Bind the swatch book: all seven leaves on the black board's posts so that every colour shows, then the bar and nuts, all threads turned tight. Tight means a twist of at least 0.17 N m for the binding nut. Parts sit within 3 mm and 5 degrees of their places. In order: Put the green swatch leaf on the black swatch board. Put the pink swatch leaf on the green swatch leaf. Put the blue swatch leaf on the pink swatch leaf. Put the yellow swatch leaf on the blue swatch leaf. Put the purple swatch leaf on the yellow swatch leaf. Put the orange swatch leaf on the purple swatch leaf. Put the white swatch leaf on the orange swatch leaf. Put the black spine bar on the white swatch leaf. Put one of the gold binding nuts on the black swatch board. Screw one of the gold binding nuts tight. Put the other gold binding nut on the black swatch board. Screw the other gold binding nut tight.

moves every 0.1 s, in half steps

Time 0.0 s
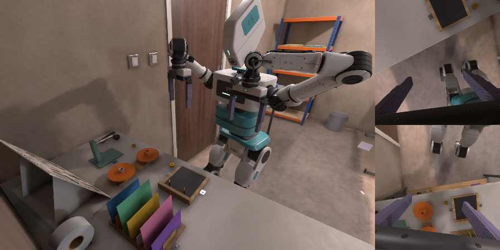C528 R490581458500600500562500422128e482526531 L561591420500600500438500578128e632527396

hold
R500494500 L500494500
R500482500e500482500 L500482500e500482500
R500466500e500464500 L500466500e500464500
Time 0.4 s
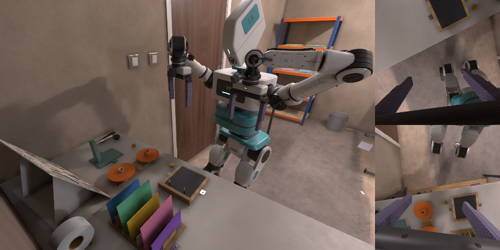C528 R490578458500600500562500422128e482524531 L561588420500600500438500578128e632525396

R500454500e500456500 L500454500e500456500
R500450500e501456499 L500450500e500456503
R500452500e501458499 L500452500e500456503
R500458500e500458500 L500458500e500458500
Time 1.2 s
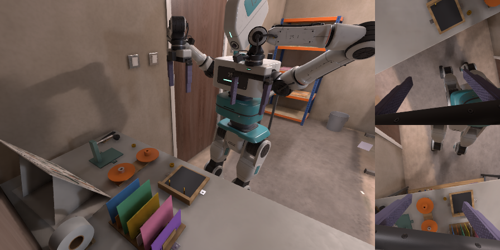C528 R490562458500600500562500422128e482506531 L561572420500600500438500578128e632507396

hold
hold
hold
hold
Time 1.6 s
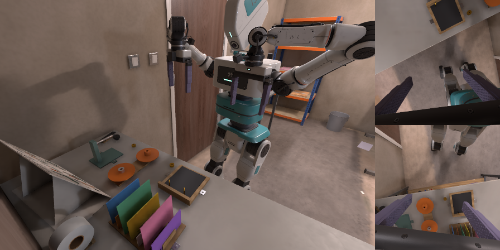C528 R490562458500600500562500422128e482506532 L561572420500600500438500578128e632507396

B500500502
B499500508
B497500517
B495500526
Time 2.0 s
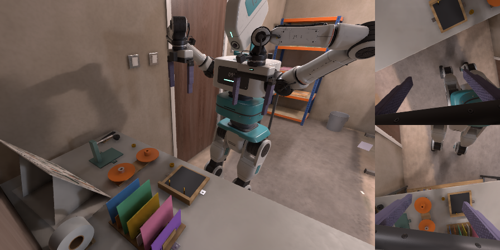C528 R492562455500600500565500424128e482506529 L564572419500600500435500576128e635507397

R503498500 B494500535
R501498499 L503500500 B493500543
B492499550
R501500499 B491499557
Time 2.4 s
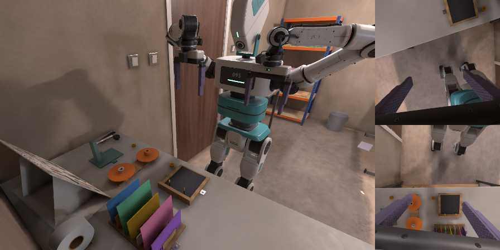C528 R503562444500600500575500433128e482506518 L580572419500600500425500567128e651507406

B490499563
B490500569
B489500573
B488499577
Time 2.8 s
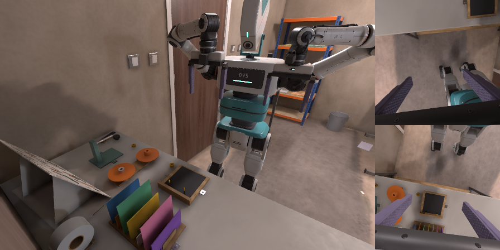C528 R522562431500600500587500451128e486506499 L602572423500600500413500549128e675507425

B487499579
R501500501 B487499580
B487499581
B487499581
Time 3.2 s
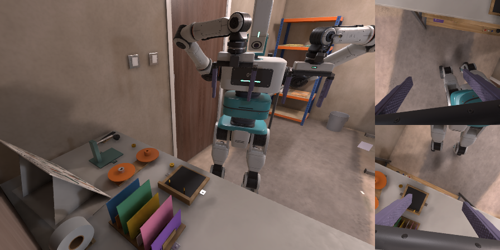C528 R548562422500600500596500474128e496506479 L627572434500600500404500526128e696507453

B488499579
B488499576
B488499573
B489499569
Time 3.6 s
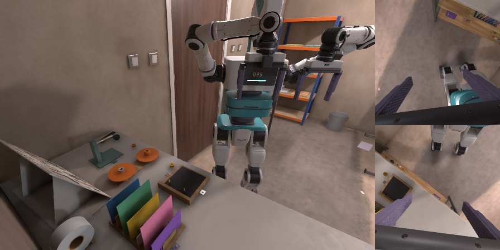C528 R572562419500600500600500496128e509506462 L647572449500600500400500504128e710507484

B490499563
R499500499 B491500557
B492500550
B494500543
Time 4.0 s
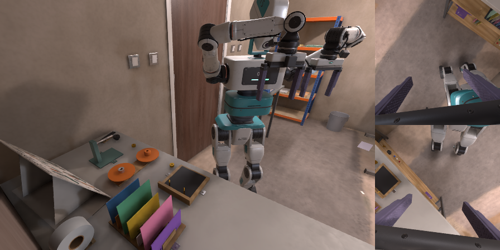C528 R590562420500600500599500513128e522506452 L659572462500600500401500487128e716507509

R497500500 B495500534
B496500526
B497500517
L499500499 B499500508
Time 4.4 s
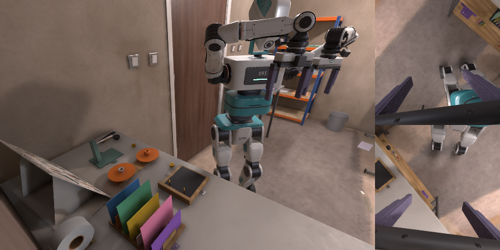C528 R598562422500600500598500520128e528506448 L663572468500600500402500480128e717507521

R499500499
hold
hold
hold
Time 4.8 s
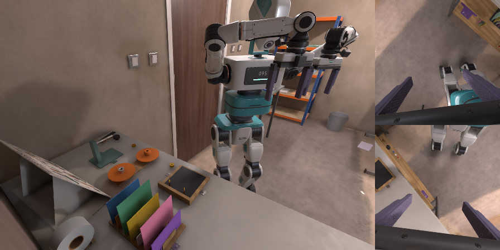C528 R597562422500600500598500520128e528506448 L663572468500600500402500480128e717507521

hold
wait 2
R501500501
R506504503503500497500
R513510506508500491500
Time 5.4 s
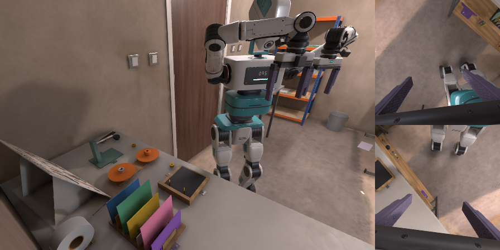C528 R598562422501600501598499520128e528507448 L663572468500600500402500480128e717507521

R520516507512502484500
R530520511516504479500
R536522516520506475500
R543520518525508469500
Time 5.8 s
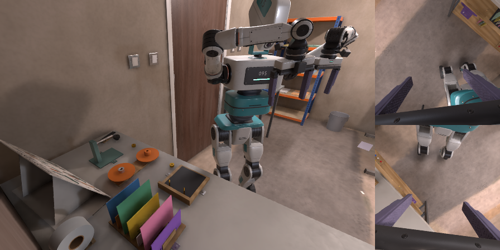C528 R604566425516598512597483516128e525512444 L663572468500600500402500480128e717507521

R549518517529512464500e471542482
R555512517533516460500e468548482
R557504514537520456500e461558481
R555494504540526453500
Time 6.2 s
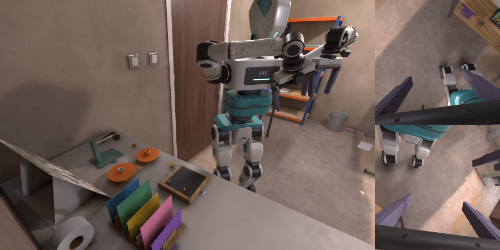C528 R616569428546583531588453497128e518523440 L663572468500600500402500480128e717507521

R550486489544532451500
R543478474547540451500
R533474452551546452500
R517476427556552453500
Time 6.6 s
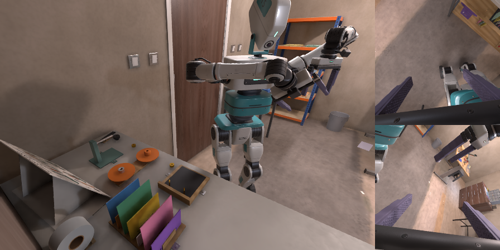C528 R625564422580548536560434454128e508540438 L663572468500600500402500480128e717507521

R495486401557560455500e440578519
R470500378559566459500e438578527
R443524360561570466500e437576537
R413552349564574471500 Le500500500
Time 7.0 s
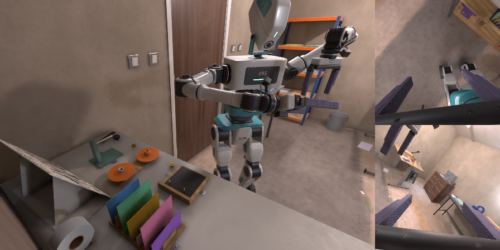C528 R619565397599510503507454411128e495557443 L663572468500600500402500480128e717508521

R383584346565578475500
R351612355566582481500
R325608359560586487500
R315544355540586488500
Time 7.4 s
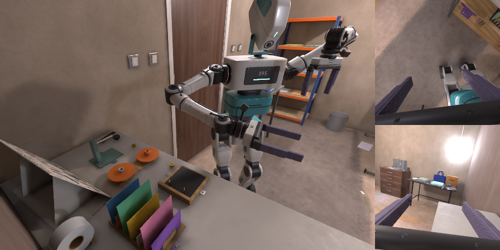C528 R588586365585508447447502415128e482568456 L663572468500600500402500480128e717507521

R310478358523582489500
R305448379519578490500e478480521
R302444406521574489500e480484522
R307460439526568489500e483490522
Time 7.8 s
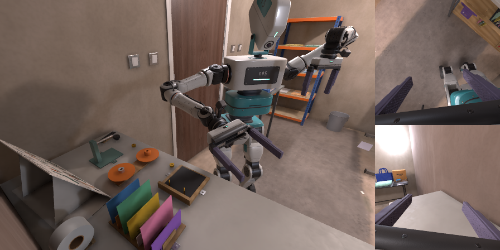C528 R546579339543516411410521461128e476566462 L663572468500600500402500480128e717507521

R316474469528564490500e484490521
R335496492529556494500e487490518
R355520509533548500500e492490509
R375540525537540504500e496494504
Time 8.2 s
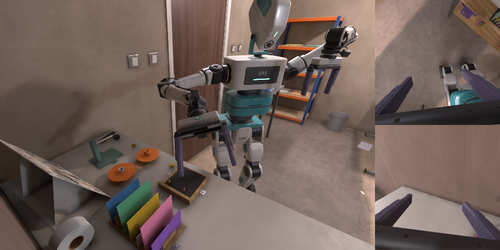C528 R509579336504537407404529507128e473564466 L663572468500600500402500480128e717507521

R393548538539534505500e499498501
R408552549540530506500e500498500
R422550556539526505500e499498501
R435546560537520504500e499498501
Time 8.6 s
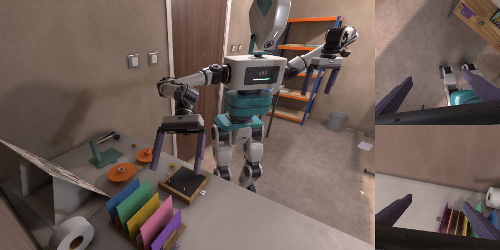C528 R488591347483562423408519535128e473563467 L663572468500600500402500480128e717507521

R446538559536516502500
R456532560533514503500
R465526557528512501500
R474522552525510499500
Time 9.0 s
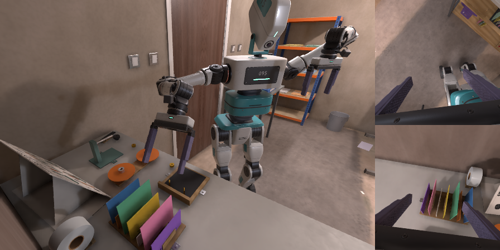C528 R478598360475578442413507548128e472562468 L663572468500600500402500480128e717507521

R481518545523508499500
R486512536520504499500e503506497
R490510529515504498500
R494508522511502499500
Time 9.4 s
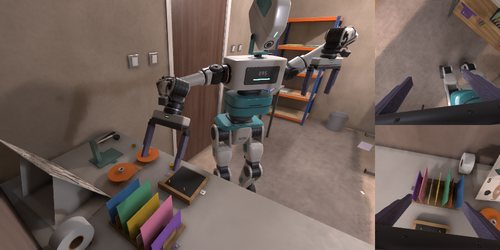C528 R475601368474586455415501552128e472562468 L663572468500600500402500480128e717507521

R496502513506502500500
hold
R500500500
hold
hold
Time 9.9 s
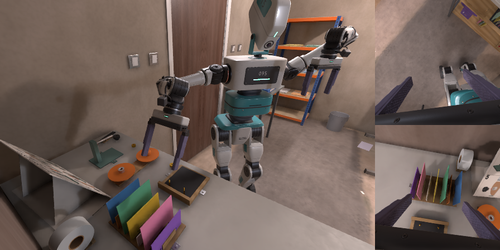C528 R475601370474587458415500553128e472562468 L663572468500600500402500480128e717507521

R496506499500500500460
R491512498500500500460
R484522494500500500460
R478532491499502499500
